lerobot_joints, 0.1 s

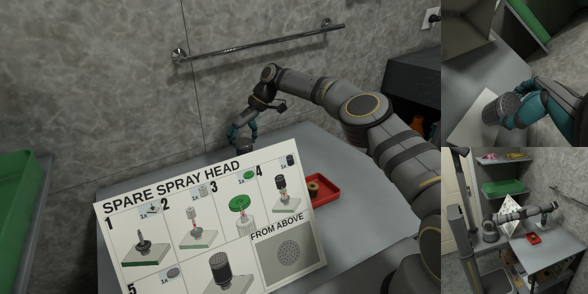R joints 24 77 64 34 -25 79 -79, 625 33 130, 0 0 -100, 17 99 0, 47, tips 13 12 105, 18 71 106, 3 72 105. Torso joints 588. Base. Camera 4 336 575, 79 -28 -55, -40 -91 -10
{"j1.pos": 24.0, "j2.pos": 76.6, "j3.pos": 64.0, "j4.pos": 33.8, "j5.pos": -25.0, "j6.pos": 78.7, "j7.pos": -78.6, "grip.pos": 58, "thumb_x.pos": 12.7, "thumb_y.pos": 11.7, "thumb_z.pos": 104.7, "index_x.pos": 18.0, "index_y.pos": 71.1, "index_z.pos": 105.6, "middle_x.pos": 3.2, "middle_y.pos": 71.5, "middle_z.pos": 104.9, "t1.pos": 587.8, "forward.pos": 0.0, "left.pos": 0.0, "turn_left.pos": 0.0}

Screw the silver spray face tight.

{"j1.pos": 30.2, "j2.pos": 72.2, "j3.pos": 63.3, "j4.pos": 47.1, "j5.pos": -24.4, "j6.pos": 68.1, "j7.pos": -69.3, "grip.pos": 38, "thumb_x.pos": 16.7, "thumb_y.pos": 52.7, "thumb_z.pos": 88.7, "index_x.pos": 17.0, "index_y.pos": 39.1, "index_z.pos": 96.6, "middle_x.pos": 4.2, "middle_y.pos": 52.5, "middle_z.pos": 100.9, "t1.pos": 587.9, "forward.pos": 0.1, "left.pos": 0.1, "turn_left.pos": 0.0}
